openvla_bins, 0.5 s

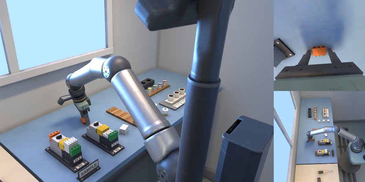R -261 145 1269, 13 85 50, -49 -38 78, 61. Base. Camera 698, 2 -90 -43

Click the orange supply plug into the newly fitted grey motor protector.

127 125 126 135 133 118 140 128 128 128
